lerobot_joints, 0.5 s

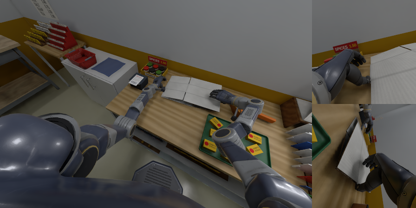R joints 6 50 42 39 31 -75 -133, 694 -261 53, 63 6 -78, 19 96 23, 70, tips 16 1 124, 21 86 126, 4 85 125, -12 86 122, -28 88 110. L joints 5 39 -10 34 112 -11 -83, 759 146 32, 58 -39 -72, -81 -18 -56, 47, tips 12 -15 124, 21 -78 125, 4 -78 125, -12 -79 122, -27 -80 110. Torso joints 654. Base. Head 17 54. Camera 103 20 655, 56 17 -81, 30 -96 0
{"right_j1.pos": 6.2, "right_j2.pos": 50.5, "right_j3.pos": 42.1, "right_j4.pos": 39.1, "right_j5.pos": 30.6, "right_j6.pos": -74.9, "right_j7.pos": -132.6, "right_grip.pos": 73, "right_thumb_x.pos": 15.6, "right_thumb_y.pos": 0.6, "right_thumb_z.pos": 123.9, "right_index_x.pos": 21.0, "right_index_y.pos": 85.6, "right_index_z.pos": 125.7, "right_middle_x.pos": 4.1, "right_middle_y.pos": 85.5, "right_middle_z.pos": 125.4, "right_ring_x.pos": -12.4, "right_ring_y.pos": 86.4, "right_ring_z.pos": 121.7, "right_little_x.pos": -27.5, "right_little_y.pos": 88.0, "right_little_z.pos": 109.6, "left_j1.pos": 4.9, "left_j2.pos": 39.2, "left_j3.pos": -10.2, "left_j4.pos": 34.5, "left_j5.pos": 111.9, "left_j6.pos": -11.0, "left_j7.pos": -82.8, "left_grip.pos": 49, "left_thumb_x.pos": 12.1, "left_thumb_y.pos": -15.3, "left_thumb_z.pos": 124.0, "left_index_x.pos": 21.0, "left_index_y.pos": -77.6, "left_index_z.pos": 125.2, "left_middle_x.pos": 4.3, "left_middle_y.pos": -78.0, "left_middle_z.pos": 125.4, "left_ring_x.pos": -12.4, "left_ring_y.pos": -78.6, "left_ring_z.pos": 121.9, "left_little_x.pos": -27.1, "left_little_y.pos": -80.2, "left_little_z.pos": 109.5, "t1.pos": 653.8, "forward.pos": 0.0, "left.pos": 0.0, "turn_left.pos": 0.0, "pan.pos": 17.2, "tilt.pos": 54.2}

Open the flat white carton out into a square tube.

{"right_j1.pos": 3.6, "right_j2.pos": 52.9, "right_j3.pos": 42.4, "right_j4.pos": 48.1, "right_j5.pos": 28.4, "right_j6.pos": -82.4, "right_j7.pos": -124.9, "right_grip.pos": 44, "right_thumb_x.pos": 19.2, "right_thumb_y.pos": 27.7, "right_thumb_z.pos": 122.8, "right_index_x.pos": 21.0, "right_index_y.pos": 85.7, "right_index_z.pos": 125.7, "right_middle_x.pos": 4.1, "right_middle_y.pos": 85.5, "right_middle_z.pos": 125.4, "right_ring_x.pos": -12.4, "right_ring_y.pos": 85.6, "right_ring_z.pos": 121.7, "right_little_x.pos": -27.5, "right_little_y.pos": 87.9, "right_little_z.pos": 109.6, "left_j1.pos": 1.6, "left_j2.pos": 38.5, "left_j3.pos": -7.7, "left_j4.pos": 34.8, "left_j5.pos": 113.4, "left_j6.pos": -9.6, "left_j7.pos": -85.2, "left_grip.pos": 62, "left_thumb_x.pos": 24.6, "left_thumb_y.pos": -2.9, "left_thumb_z.pos": 123.6, "left_index_x.pos": 21.0, "left_index_y.pos": -77.7, "left_index_z.pos": 125.2, "left_middle_x.pos": 4.3, "left_middle_y.pos": -78.3, "left_middle_z.pos": 125.4, "left_ring_x.pos": -12.5, "left_ring_y.pos": -78.4, "left_ring_z.pos": 121.8, "left_little_x.pos": -27.1, "left_little_y.pos": -80.0, "left_little_z.pos": 109.5, "t1.pos": 653.8, "forward.pos": 0.0, "left.pos": 0.2, "turn_left.pos": 0.1, "pan.pos": 17.2, "tilt.pos": 54.1}
